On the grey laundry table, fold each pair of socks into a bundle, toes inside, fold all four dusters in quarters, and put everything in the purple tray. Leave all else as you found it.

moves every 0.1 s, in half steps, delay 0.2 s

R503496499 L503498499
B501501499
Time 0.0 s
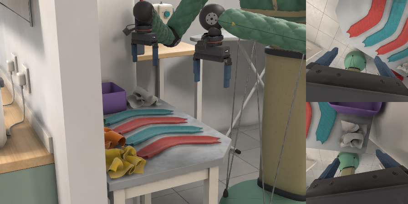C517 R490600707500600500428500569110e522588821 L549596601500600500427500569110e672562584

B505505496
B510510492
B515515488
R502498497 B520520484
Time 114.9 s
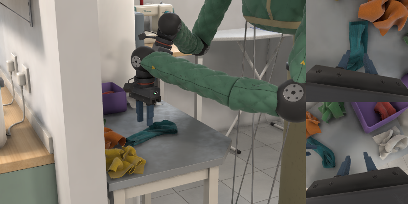C517 R498605657467594493481500598040e554591774 L493628598499600501435499576039e598587527

L464506456518474483500
L476504469513480486500
L493500486505490495500
hold
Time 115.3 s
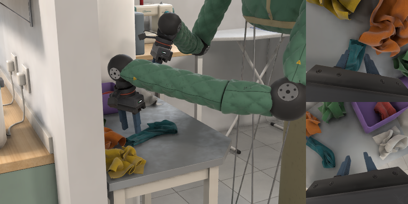C517 R498605657467594493481500598040e554591774 L482630585511598516420500560045e593587530

hold
hold
L502510498
L500522500
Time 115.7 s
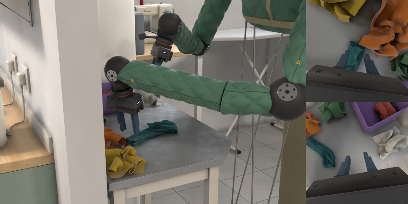C517 R498604657467594493481500598040e554590774 L481630584512598517418500558045e593587531

L502532500e493500505
L502532500
L502526500
L504518501
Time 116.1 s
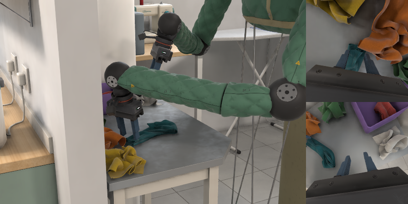C517 R498605657467594493481500598040e554591774 L481636584512598517419500558045e593587531

hold
hold
L502500498500500500497
L502500498500500500490
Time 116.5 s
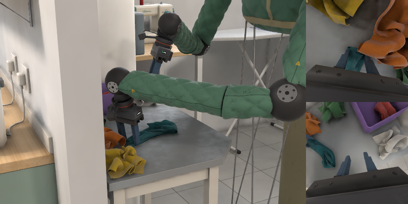C517 R498605657467594493481500598040e554591774 L481639585512598517419500558045e593588532

hold
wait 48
L502498500502500500490
hold
hold
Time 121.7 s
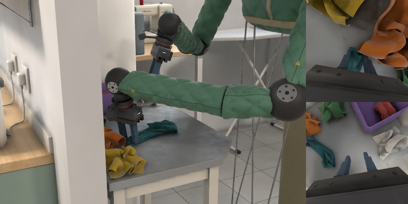C517 R498605657467594493481500598040e554591774 L481640584512598516419501558036e593588532

hold
hold
hold
L502500500500500502490
L502500500500500502490
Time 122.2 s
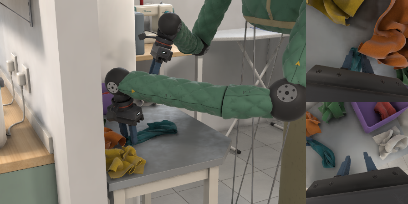C517 R498605657467594493481500598040e554591774 L481639584512598517419500558026e593588532

hold
hold
L502498500500500500492
hold
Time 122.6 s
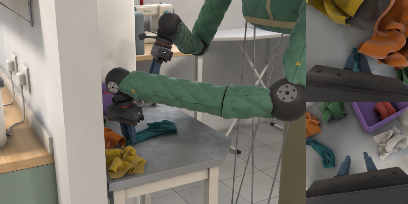C517 R498605657467594493481500598040e554591774 L481640584512598516419500558016e593588532

hold
hold
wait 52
R505500505500500502500 L504482501493504507500
R510504512 L507464504485508513500
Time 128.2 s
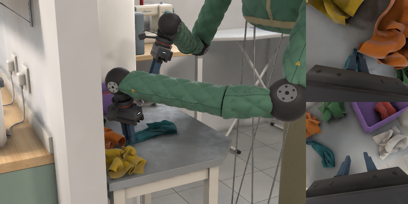C517 R498605657467594493481500598040e554591774 L481639585512598516419500558007e593588532

R513506517 L511456508481510514500
R514508519 L516460511481510514500
R516510524500500502500 L521460517483510515500
R518512524 L525462519483508515500
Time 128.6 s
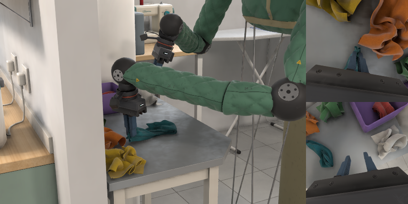C517 R499606659466594493481500598040e556589777 L482633586504600505422500563007e594587529

R518512524 L528466522482508517500
R518512524502500502500 L532470525482510517500
R517512526 L535474530482510517500
R517512526500500502500 L536478532482510517500e504498493
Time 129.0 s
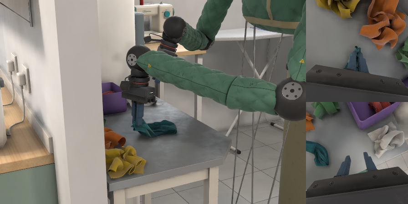C517 R502609664466594493481501598040e561586784 L487626590494600493426500567007e596586526

R516512524 L538484532482508517500e506498493
R516512524 L540488533484508517500
R514510519500498502500 L540492533484510517500
R513508517 L540496533484510517500
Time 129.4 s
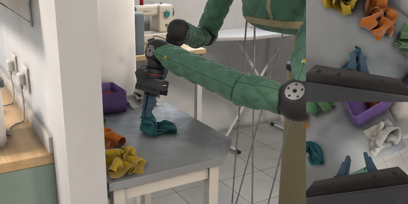C517 R505612670464593493481500598040e565582791 L495622597478596480431500573007e599586524

R511506515502500502500 L540502535484510517500
R508504510 L536506532484510517500e508504502
R505500505 L533510529486510520500e506504499
L533514527486508520500e510506502
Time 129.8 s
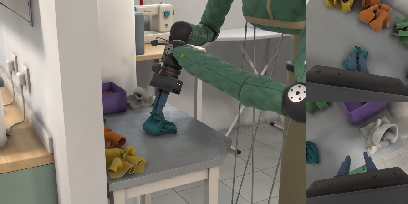C517 R508614674463593493480500598040e568578796 L503622605465589471437500577007e602587524

L532518525486508520500
L526518522486510520500
R504498499 L523524517486510520500
L518526512487510522500
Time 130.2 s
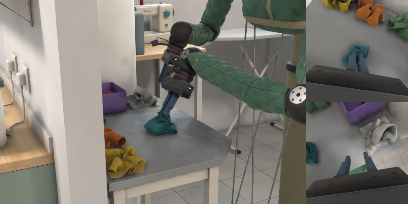C517 R508614675463593493480500598040e568578796 L509625611451579465442500581007e605588525

R502498498 L513528509487510522500e507500497
L509526504488508518500
L504516501493506513500
L504504501
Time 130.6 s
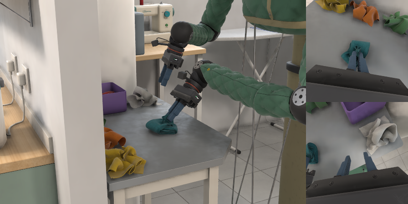C517 R508614674463593493480500598040e569578796 L512631613437567461448500585007e608589524

hold
hold
L502498498500500500505
L502500498500500500517
hold
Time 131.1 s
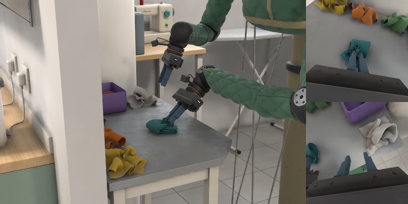C517 R508614674463593493480500598040e569578796 L513633613434564461450500586007e609589524

L504500499500500500513
L512498500500502498500
L522494504501504496500
L527490508503504496500
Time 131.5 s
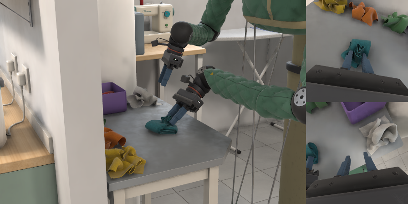C517 R508614674463593493480500598040e568578796 L513633613434564461450500586026e609589524

L529488510503504495516e504498493
L523482509507504487500e496494491
L513474505510504480514e492490490
L508468502513502476500e490490490
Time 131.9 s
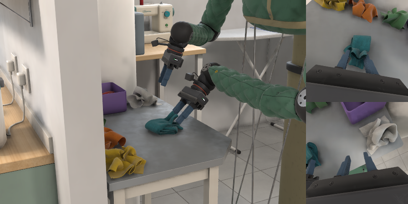C517 R508614674463593493480500598040e569578796 L519632615435568465453500588042e611589523

L508464502513502474514e487490491
L506470501513504474500e487492493
L504476499513504474506e485490495
L499488496511504474500
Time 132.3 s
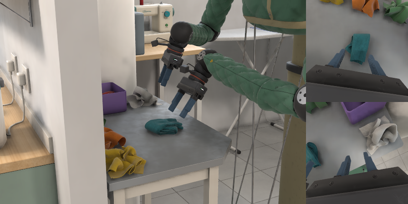C517 R508614674463593493480500598040e568578796 L520625616448581473455500589070e609587521

L489494494511506474507
L479500492512506472500
L472502486512506472506
L468502485512506472500
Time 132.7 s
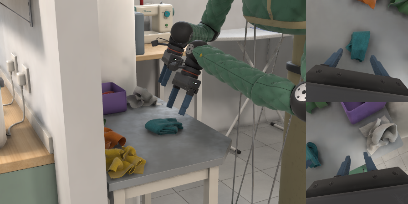C517 R508614674463593493480500598040e569578796 L518623615464592483458501591083e606585520

L468500485513506474507e466484497
L472498486513506474500
L482498490511506474500
L491498494508504483500
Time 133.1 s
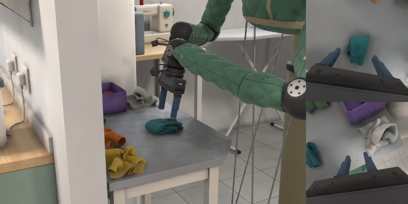C517 R508614674463593493480500598040e569578796 L511624612483598493463500593096e600583519

hold
hold
hold
L506514501500500498500
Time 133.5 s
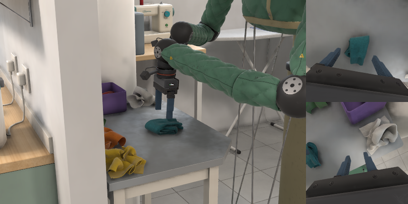C517 R508614674463593493480500598040e569578796 L509624611493600498465500594096e597582520

L508530502501500496497
L508540502503500495500
L507542504503500495500
L508544502501500494500
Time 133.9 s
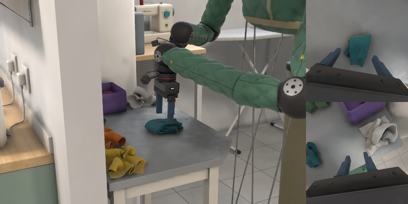C517 R508614674463593493480500598040e569578796 L510629612496600498465500594093e598583521

L508536502501500496497
L504528501
L502518500
L502508498e494498501
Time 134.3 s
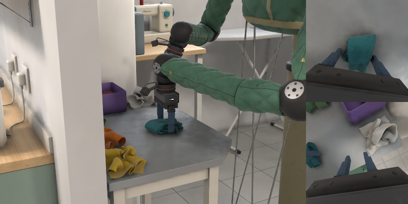C517 R508614674463593493480500598040e569578796 L511638612500600499465501594090e600585523

L504502499
hold
L502498500502500498487
hold
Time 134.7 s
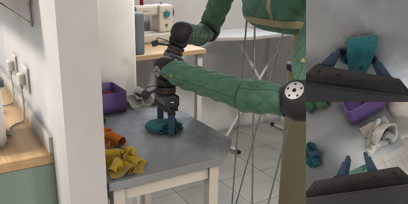C517 R508614674463593493480500598040e569578796 L511640612499600499465501594090e600585523

L502496500500500500500
hold
hold
L502498498
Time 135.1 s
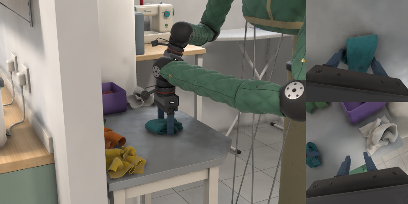C517 R508614674463593493480500598040e569578796 L511640612500600500465500594077e600585523

L502498498500500500487
hold
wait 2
L502498500500500502490
L502498500500500502490
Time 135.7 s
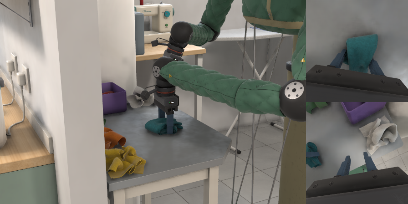C517 R508614674463593493480500598040e569578796 L511640612500600500465500594064e600585523

L502498498500500500496
hold
hold
L502498500500500500490
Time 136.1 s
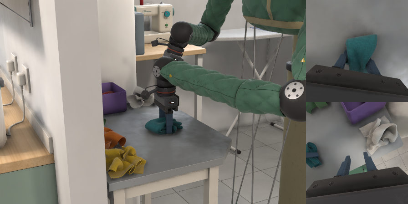C517 R508614674463593493480500598040e569578796 L511640612500600500465500594050e600585523

L502498500500500500490
L502496498500500500497
hold
hold
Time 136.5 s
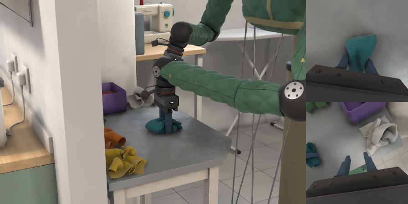C517 R508614674463593493480500598040e569578796 L511640612500600499465500594040e600585523

L502498500500500500490
L502498500500500500490
L502498500500500500497
hold
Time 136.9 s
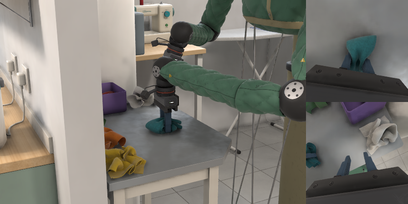C517 R508614674463593493480500598040e569578796 L511640612500600499465501594028e599585523

hold
hold
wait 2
L502498498502500502490
L502498498502500500490
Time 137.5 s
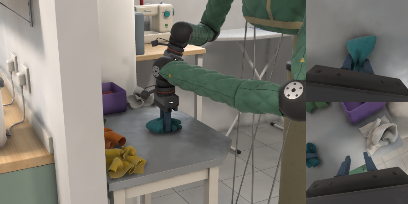C517 R508614674463593493480500598040e569578796 L511640612500600499465501594025e599585523

L504498499500500500495
hold
L502498500500500500493
L502498500500500500493
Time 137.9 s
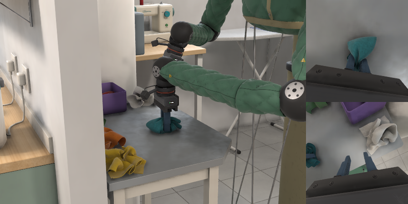C517 R508614674463593493480500598040e569578796 L511640612500600500465500594013e600585523

L502498498500500500495
L502498498500500500495
L502498498500500500495
hold
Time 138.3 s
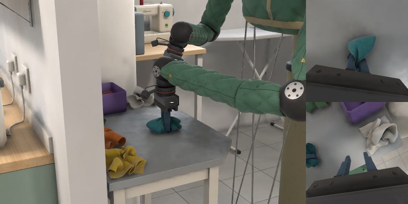C517 R508614674463593493480500598040e569578796 L511640612500600500465500594010e600585523

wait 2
L502496500
R504498501 L498482502500502502500
R505500503500500502500 L491462504499502504500
R507502504 L487446505499500506500
R507502506 L486440507499500506500
R507502506500500502500 L484436507499500504500e467484500
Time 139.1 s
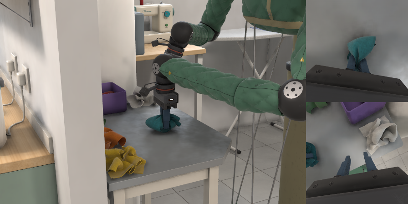C517 R508615675463592493480500598040e569577797 L510636613499600499465500594010e598585523

R507502506 L482436509497500504500e463482503
R507502506 L478440510497500505500e464484507
R509502506500500502500 L477448512e465488511
R509502506 L472456517499500504500e460492516
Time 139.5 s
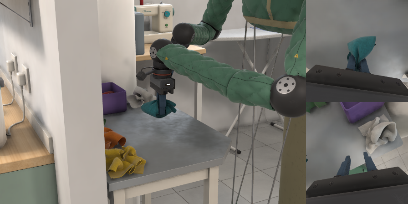C517 R509616676462592492480500598040e571576799 L506623614495600498465500594010e593582523

R509502506 L463462523499498504500e454492525
R507502506500500502500 L453466529499498504500
R507502506 L443464537499498504500
R507504506 L440470543499498504500
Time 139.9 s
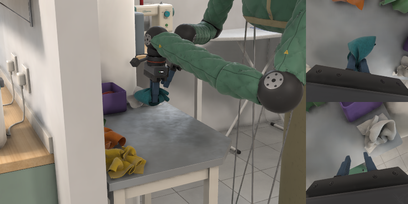C517 R510617678461592492480500598040e572575800 L499614618493600497464500593010e585580526

R507502506 L435470548499498506500
R505500503500500502500 L432472552
R506498501 L432478552499498504500e431480557
L436484552499498506500
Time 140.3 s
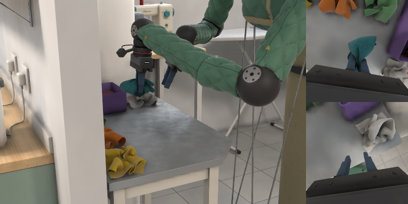C517 R511618679461592492480500598040e574573802 L485608627490599496463500593010e572578536

L438486553
R502498498 L442492556497498504500
L441496561498496502500
L439500567498496500500
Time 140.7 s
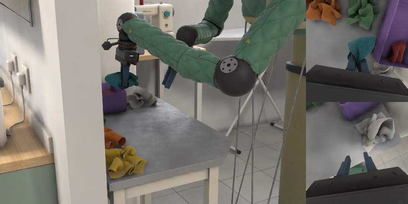C517 R512618679460591492480500598040e574573802 L471605639488599495462500592010e559574548

L437502567496496499500e442470584
L442502566496494499500e444466585
L449502559
L462504547498496502500
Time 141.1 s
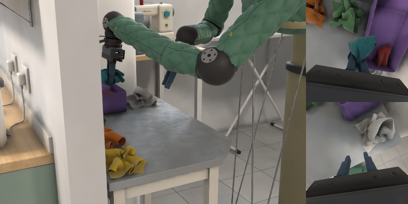C517 R512618679460591492480500598040e574573802 L457605653489599492459503591010e548570565

L475506534498496502500
L488516520498496498500
L496528511499498494500
L499544506499500494500
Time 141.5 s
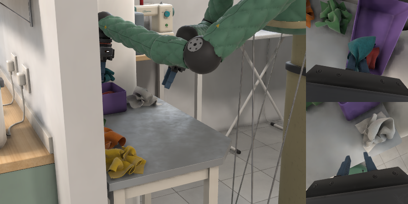C517 R511618679460591492480500598040e574573802 L447607664490599489456505590010e541565579

L501556504499500494500
L503558505501498494500
L504558503501498494500e500504529
L508558502501500496500e501504527
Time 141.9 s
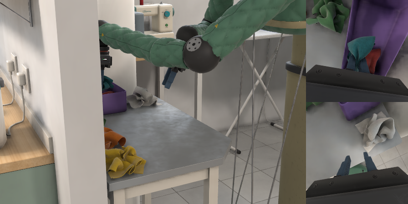C517 R512618679460591492480500598040e574573802 L446617666495599489456508589010e541566584

L510550502501500496500e503506525
L511542504503500496500e503506525
L512532502503500496500
L508516502
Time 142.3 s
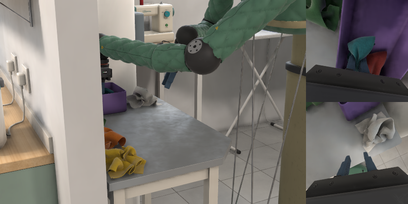C517 R511618679460591492480500598040e574573802 L447629667499599489456509589010e542569588

hold
L502496500500498500500
hold
hold
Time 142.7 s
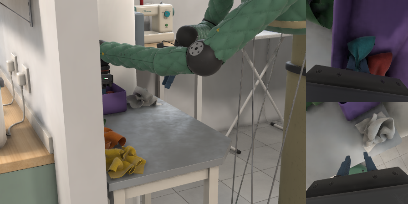C517 R512618679460591492480500598040e574573802 L448634667500600491456509589010e544570589

hold
L512498502
L519502506500500498500
L523504509
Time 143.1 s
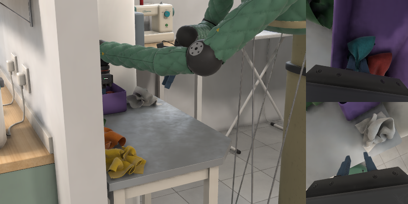C517 R512618679460591492480500598040e574573802 L448634667500600491455509589010e544570589

L524502511500500498500
L524502511500500498500
L525502509500498498500
L525502509500498498500
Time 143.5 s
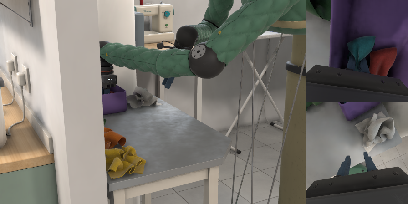C517 R512618679460591492480500598040e574573802 L452635669502600491456509589010e546572589

L523502509500500498500
L517500506500500498500
L513500505500500498510
L508498502500500500507
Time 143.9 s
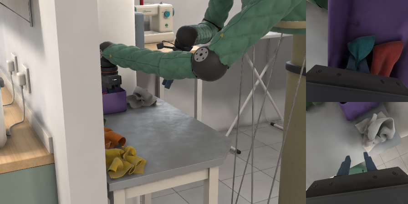C517 R512618679460591492480500598040e574573802 L457637672503600492456509589010e548575590

hold
hold
hold
hold
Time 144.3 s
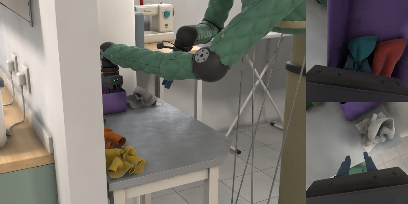C517 R512618679460591492480500598040e574573802 L458637672504600492456509589017e548575590

L502496500500500500517
hold
hold
hold
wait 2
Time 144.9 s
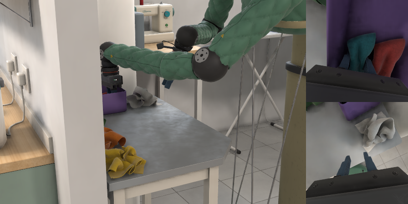C517 R512618679460591492480500598040e574573802 L458637672504600492456509589034e548575590

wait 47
L502476498502500500500
L500456498e484486497
L496440497e481480494
L495434497502500500500e480480498
L495434497e482480500
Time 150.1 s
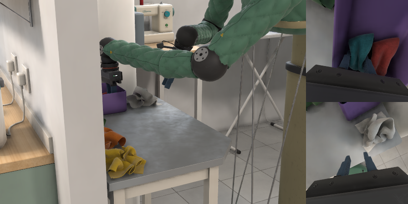C517 R512618679460591492480500598040e574573802 L458631672503600492456508589034e547574589

L495438495502500500503e484480499
L490446488505498503500
L488454477511494506503
L486462467513494507500
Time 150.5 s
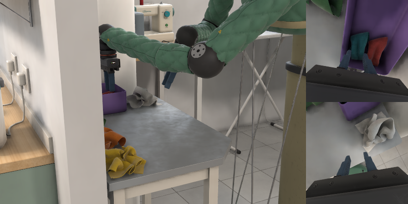C517 R511618679460591492480500598040e574573802 L456618671503600494456506589037e545571586

L484464460515494507500
L483468462514494509500
L488476469513494509500
L495486483507496504500
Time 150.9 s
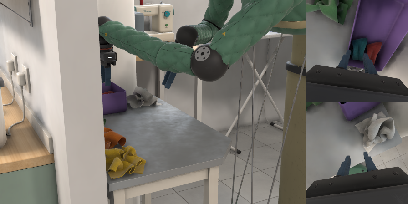C517 R512618679460591492480500598040e574573802 L452610664497600504451495587039e546572579

hold
hold
hold
R499506506500490498500 L515498499498502502500
